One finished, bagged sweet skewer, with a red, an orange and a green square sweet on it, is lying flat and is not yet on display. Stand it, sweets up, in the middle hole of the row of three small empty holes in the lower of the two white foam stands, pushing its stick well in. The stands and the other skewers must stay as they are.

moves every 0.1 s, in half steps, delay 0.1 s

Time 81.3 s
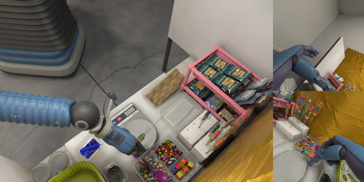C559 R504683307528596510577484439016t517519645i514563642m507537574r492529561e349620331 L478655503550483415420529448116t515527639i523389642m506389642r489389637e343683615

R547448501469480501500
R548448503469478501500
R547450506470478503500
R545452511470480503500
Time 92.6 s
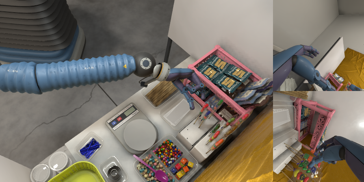C559 R557663341558540429577502564027t516511645i515571642m506536578r492531571e390624341 L478655503549483415420529448116t515527639i523389642m506389642r489389637e343683615

R446470562e468500488
R450464558e474492487
R460462547
R471464534
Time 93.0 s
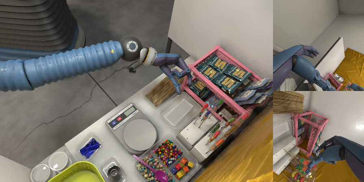C559 R546658354558540429577502564027t516511645i515571642m506536578r492531571e382624338 L478655503549483415420529448116t515527639i523389642m506389642r489389637e343683615

R486476519
R495488507
hold
hold
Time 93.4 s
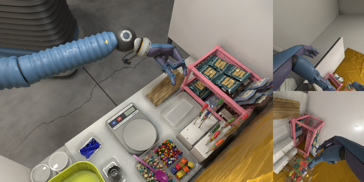C559 R542654359558540429577502564027t516511645i515571642m506536578r492531571e380623336 L478655503549483415420529448116t515527639i523389642m506389642r489389637e343683615

hold
hold
R498496501
hold
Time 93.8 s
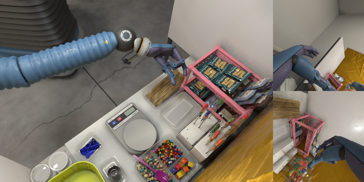C559 R542654359558540429577502564027t516511645i515571642m506536578r492531571e380623336 L478655503549483415420529448116t515527639i523389642m506389642r489389637e343683615

hold
hold
hold
hold
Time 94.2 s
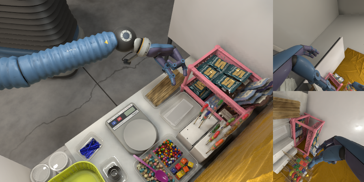C559 R542654359558540429577502564027t516511645i515571642m506536578r492531571e380623336 L478655503550483415420529448116t515527639i523389642m506389642r489389637e343683615

done
